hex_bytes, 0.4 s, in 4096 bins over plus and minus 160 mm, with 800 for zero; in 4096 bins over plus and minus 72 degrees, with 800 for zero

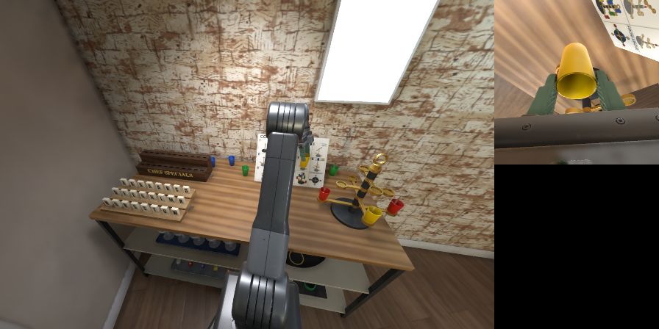R 301 460 713, 24 95 -20, 62 1 78, 46. Base. Head 9 36. Camera 1487, 0 58 81, 100 0 0

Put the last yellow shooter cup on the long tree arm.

802804802800800800A137F23FB801800800
